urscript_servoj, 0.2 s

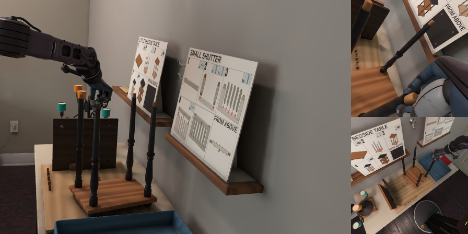R joints 96 64 -106 110 87 -42 3, 491 -189 413, -1 0 -100, 72 69 -1, 6, tips 12 26 104, 13 52 105, 6 37 56, -8 33 50, -17 33 45. Torso joints 903. Base. Camera 271 -1474 707, 36 91 -23, 93 -35 9
servoj([1.6793, 1.1099, -1.8584, 1.9158, 1.5205, -0.7368, 0.0539])
rq_move(237)
set_thumb([0.012, 0.026, 0.104])
set_index([0.013, 0.052, 0.105])
set_middle([0.006, 0.037, 0.056])
set_ring([-0.008, 0.033, 0.050])
set_little([-0.017, 0.033, 0.045])
set_torso([0.903])
set_base([0.000, 0.000, 0.0000])

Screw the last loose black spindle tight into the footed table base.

servoj([1.6743, 1.1000, -1.8513, 2.0614, 1.0651, -0.8900, 0.8174])
rq_move(255)
set_thumb([0.015, 0.037, 0.101])
set_index([0.015, 0.040, 0.101])
set_base([0.000, 0.000, -0.0002])
